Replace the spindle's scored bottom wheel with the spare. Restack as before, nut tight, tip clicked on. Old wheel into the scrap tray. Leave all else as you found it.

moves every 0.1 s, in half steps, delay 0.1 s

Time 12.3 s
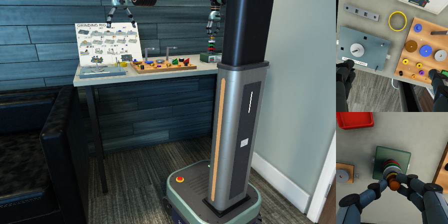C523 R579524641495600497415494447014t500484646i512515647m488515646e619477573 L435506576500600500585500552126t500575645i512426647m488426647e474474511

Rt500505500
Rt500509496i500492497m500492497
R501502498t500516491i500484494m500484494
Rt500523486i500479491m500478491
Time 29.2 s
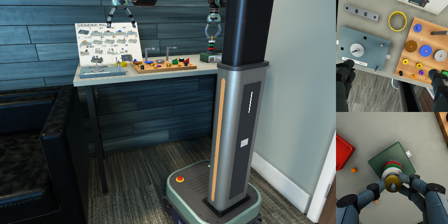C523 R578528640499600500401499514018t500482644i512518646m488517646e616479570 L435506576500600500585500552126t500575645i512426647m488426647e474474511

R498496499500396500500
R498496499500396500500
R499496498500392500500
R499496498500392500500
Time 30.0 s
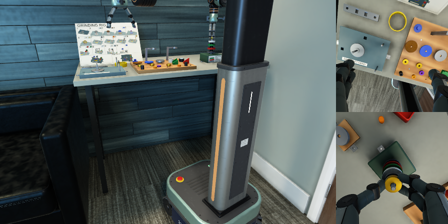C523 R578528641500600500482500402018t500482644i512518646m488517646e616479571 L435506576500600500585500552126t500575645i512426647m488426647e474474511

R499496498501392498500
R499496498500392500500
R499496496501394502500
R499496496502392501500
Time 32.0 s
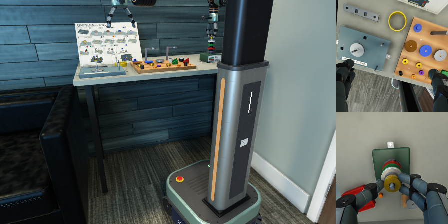C523 R578527640500600500471500596025t500478645i512520646m488520647e616479570 L435506576500600500585500552126t500575645i512426647m488426647e474474511

Rt500494500
Rt500497500
R501498496500508500500m500501500
R501498496500546500500
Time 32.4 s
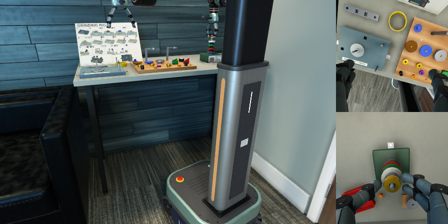C523 R578527640500600500471500596036t500473645i512525646m488526647e616479570 L435506576500600500585500552126t500575645i512426647m488426647e474474511

R499498498500588500500
R499498498500608500500
R499498498500612500500
R499498498500614500500
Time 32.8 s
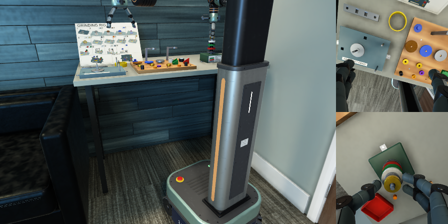C523 R578527640500600500523500597036t500473645i512526646m488526647e616479570 L435506576500600500585500552126t500575645i512426647m488426647e474474511

R499498498500614500500
R499498498500614500500
R500496500500614500500
R500496500500614500500
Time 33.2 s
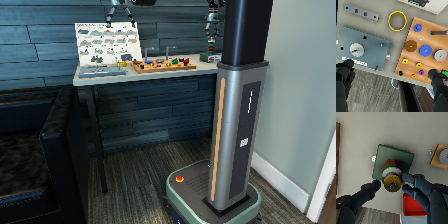C523 R577527640500600500587500549036t500473645i512526646m488526647e615479570 L435506576500600500585500552126t500575645i512426647m488426647e474474511

R500498500500614500500
R501498498500614500500
R501498498500612500500
R501498498501614498500
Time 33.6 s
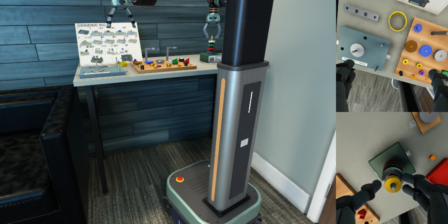C523 R577527640500600500595500469036t500473645i512526646m488526647e615479571 L435506576500600500585500552126t500575645i512426647m488426647e474474511

R501498498501612498500
R501496498500610500500
R502498499500614500500
R502498499500614500500
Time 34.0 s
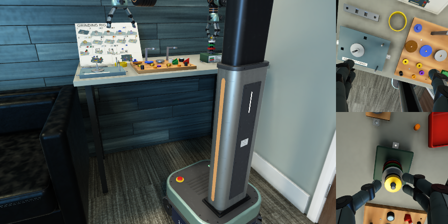C523 R577527641500600500542500409036t500473645i512526646m488526647e615479571 L435506576500600500585500552126t500575645i512426647m488426647e474474511

R503498497502612501500
R501498496502612501500
R501498496500612500500
R501496496500612500500
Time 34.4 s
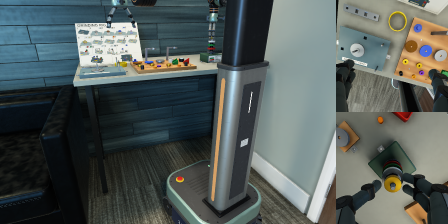C523 R578527641500600500460500408036t500473645i512526646m488526647e616479571 L435506576500600500585500552126t500575645i512426647m488426647e474474511

R501496496500612500500
R501498496500610500500
R501498496500612500500
R501498496500614500500
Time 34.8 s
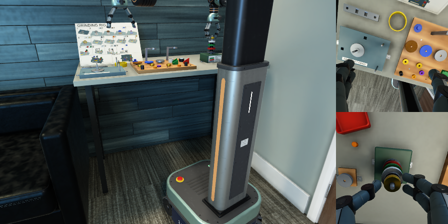C523 R578527640500600500406500466036t500473645i512526646m488526647e616479571 L435506576500600500585500552126t500575645i512426647m488426647e474474511

R501498496500612500500t500503501i500497501m500496500
R501498496500612500500t500504501i500496501m500495500
R499498496500604500500t500504500i500496500m500495500
R499498498500566500500t500506500i500494500m500495500
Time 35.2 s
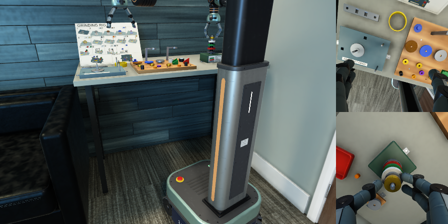C523 R578527640500600500412500547032t500475646i512524647m488524647e616479570 L435506576500600500585500552126t500575645i512426647m488426647e474474511

R501498498500524500500t500506500i500494500m500495500
Rt500505500i500495500m500495500
Rt500500499i500499500m500498500
R501498498500492500500t500507497i500495498m500495498
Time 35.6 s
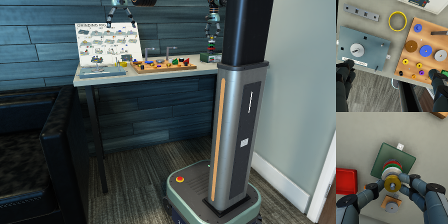C523 R578527640500600500429500571023t500479646i512519647m488519647e616479571 L435506576500600500585500552126t500575645i512426647m488426647e474474511

R501498498500454500500t500513495i500490497m500491497
R501498498500414500500t500518493i500487495m500488495
R501496498500390500500
R501496498500388500500m500488496
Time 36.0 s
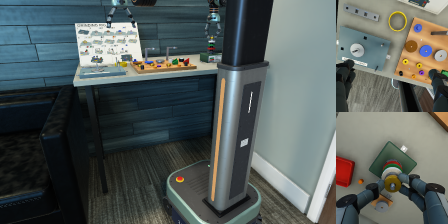C523 R578527640500600500411500545021t500480645i512518647m488518646e616479571 L435506576500600500585500552126t500575645i512426647m488426647e474474511

R500496500500388500500
R500496500500388500500
R500496500500386500500
R498496499500388500500
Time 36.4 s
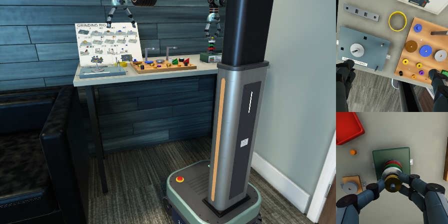C523 R578527640500600500406500465020t500481645i512518647m488518646e616479571 L435506576500600500585500552126t500575645i512426647m488426647e474474511

R499496498500386500500
R499496498500388500500
R499496498500388500500
R499496498500386500500
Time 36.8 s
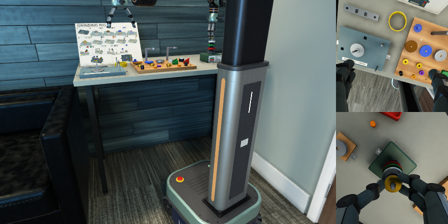C523 R578527641500600500463500407020t500481645i512518647m488518646e615479571 L435506576500600500585500552126t500575645i512426647m488426647e474474511

R499496498499386502500
R499496498499388502500
R499496498502386501500
R499496498502388501500
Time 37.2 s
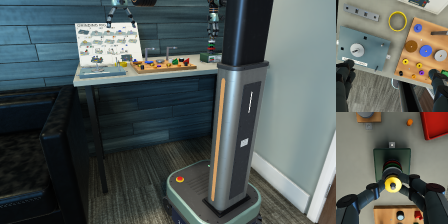C523 R577527641500600499543500410020t500481645i512518647m488518646e615479571 L435506576500600500585500552126t500575645i512426647m488426647e474474511

R499496496500386500500
R499496498500388500500
R499496498500388500500
R501496496502390501500
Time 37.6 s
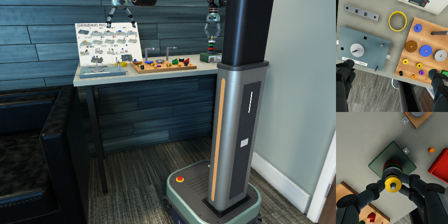C523 R577527640500600500596500472020t500481645i512518647m488518647e615479571 L435506576500600500585500552126t500575645i512426647m488426647e474474511

R501496496502388501500
R501496496500388500500
R501496498500386500500
R501496498500386500500
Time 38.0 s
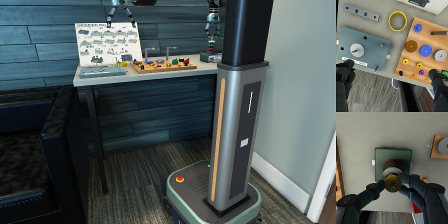C523 R577527640500600500587500550020t500481645i512518647m488518647e615479570 L435506576500600500585500552126t500575645i512426647m488426647e474474511

R501496498500386500500
R501496498500388500500t500512496i500490497m500490497
R501496498500386500500t500504499i500497499m500497499
R501496498500396500500t500499500i500501500m500501500
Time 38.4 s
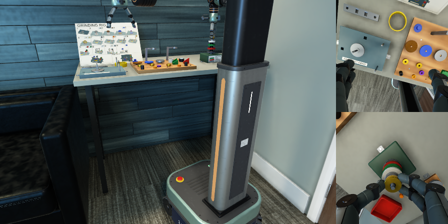C523 R578527640500600500521500598020t500481645i512518647m488518647e616479570 L435506576500600500585500552126t500575645i512426647m488426647e474474511

R501496498500432500500t500498500i500502500m500502500
Rt500498500i500503500m500504500
R501498498500496500500t500497500i500504500m500504500
Rt500495499i500505500m500505500
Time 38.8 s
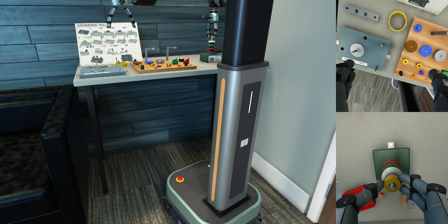C523 R578527640500600500471500596026t500478646i512520647m488520647e616479570 L435506576500600500585500552126t500575645i512426647m488426647e474474511

R501498496
Rt500498500
R501498496500508500500
R501498498500546500500
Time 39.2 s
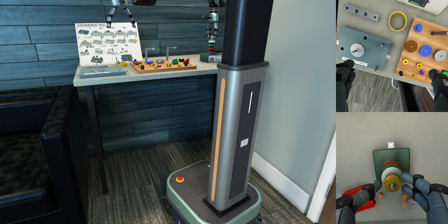C523 R578527640500600500471500596035t500473645i512525647m488525647e616479570 L435506576500600500585500552126t500575645i512426647m488426647e474474511

R499498498500588500500
R499498498500608500500
R499498498500610500500
R499498498500612500500
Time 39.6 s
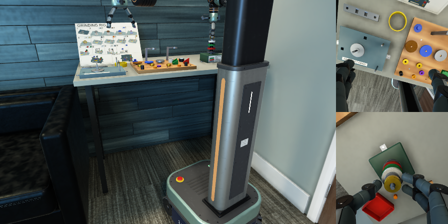C523 R577527640500600500524500597035t500473646i512525647m488525647e616479571 L435506576500600500585500552126t500575645i512426647m488426647e474474511

R499498498500614500500
R501498498500614500500
R500496500502614501500
R500496500502614499500
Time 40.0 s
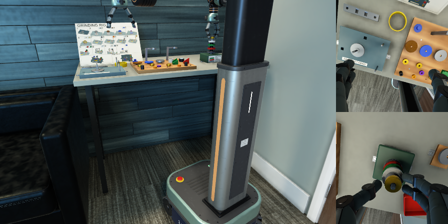C523 R577527640500600499587501549035t500473646i512525647m488525647e615479571 L435506576500600500585500552126t500575645i512426647m488426647e474474511

R501498498501612498500
R501498498500614500500
R501498498500614500500
R501498498500612500500
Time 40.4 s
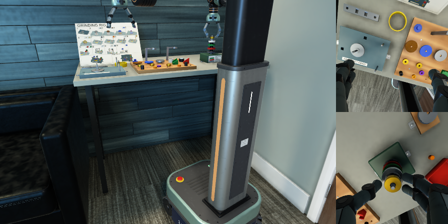C523 R577527640500600500595500468035t500473646i512525647m488525647e615479571 L435506576500600500585500552126t500575645i512426647m488426647e474474511

R501498498500612500500
R501498498500612500500
R502498499500612500500
R502496499500614500500
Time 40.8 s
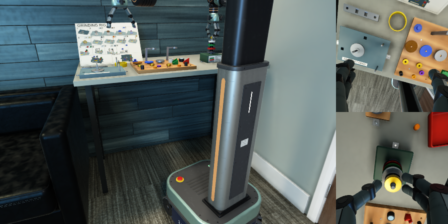C523 R577527641500600500541500409035t500473646i512525647m488525647e615479571 L435506576500600500585500552126t500575645i512426647m488426647e474474511

R502496499500610500500
R501498496500612500500
R501498496501614498500
R501498496501614498500
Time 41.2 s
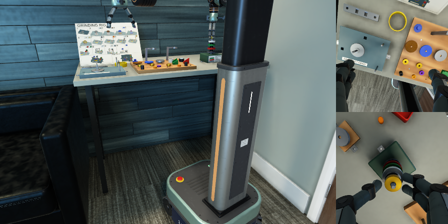C523 R578527641500600500461499408035t500473646i512525647m488525647e616479571 L435506576500600500585500552126t500575645i512426647m488426647e474474511

R501498496502614501500
R501498496502614501500
R501498496500614500500
R501496496500614500500
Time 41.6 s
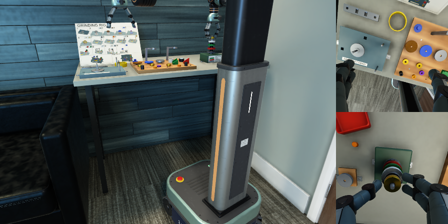C523 R578527640500600500406500466035t500473646i512525647m488525647e616479571 L435506576500600500585500552126t500575645i512426647m488426647e474474511

R501498496500610500500t500504500i500495500m500495500
R501498496500612500500t500505500
R499498496500606500500t500505500i500495500m500495500
R499498498500566500500t500505500i500495500m500495500
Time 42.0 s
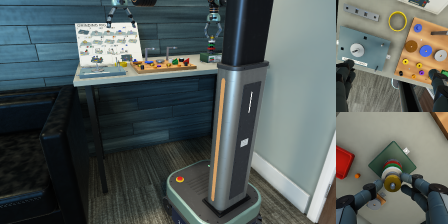C523 R578527640500600500412500547029t500476646i512522647m488522647e616479571 L435506576500600500585500552126t500575645i512426647m488426647e474474511

R499498498500526500500t500505500i500495500m500495500
Rt500500499i500498500m500494500
Rt500504499i500497499m500497499
R501498498500492500500t500511496i500493497m500493497
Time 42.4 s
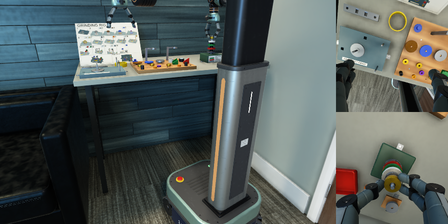C523 R578527640500600500430500571023t500479646i512519647m488519647e616479571 L435506576500600500585500552126t500575645i512426647m488426647e474474511

R501498496500454500500t500517494i500488496m500489496
R502496499500412500500t500518493i500488495m500488495
R501496498500392500500i500487495
R500496500500388500500m500488495
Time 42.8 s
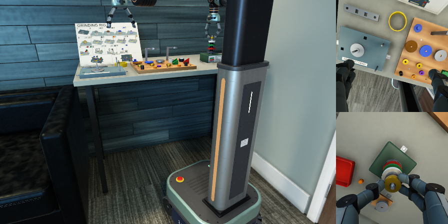C523 R578527640500600500410500544020t500480645i512518647m488518647e616479571 L435506576500600500585500552126t500575645i512426647m488426647e474474511

R500496500500388500500
R500496500500386500500m500488496
R500496500500388500500
R500496500499386502500
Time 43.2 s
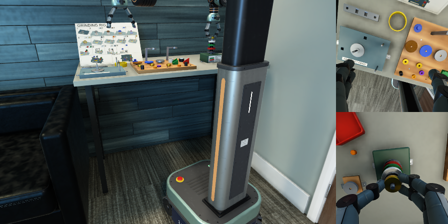C523 R578527640500600500406500465020t500480645i512518646m488518646e616479571 L435506576500600500585500552126t500575645i512426647m488426647e474474511

R500496500499386502500
R498496499502386501500
R499496498502388501500
R499496498500386500500
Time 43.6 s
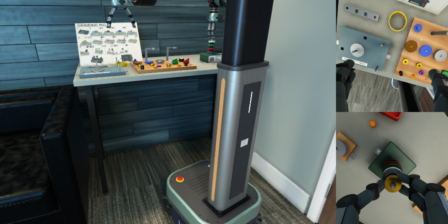C523 R578527641500600500463500407020t500481645i512518646m488518647e616479571 L435506576500600500585500552126t500575645i512426647m488426647e474474511

R499496498500388500500
R499496498500388500500
R499496498502388501500
R499496498502386501500
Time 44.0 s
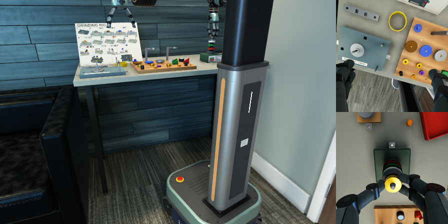C523 R578527641500600500543500410020t500481645i512518646m488518647e615479571 L435506576500600500585500552126t500575645i512426647m488426647e474474511

R499496498500388500500
R499496498500386500500
R499496496500388500500
R499496496500386500500
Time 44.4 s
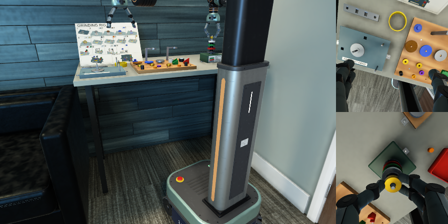C523 R577527640500600500596500471020t500481645i512518646m488518647e615479571 L435506576500600500585500552126t500575645i512426647m488426647e474474511

R501496496500388500500
R501496496500388500500
R501496496500386500500
R501496496500388500500
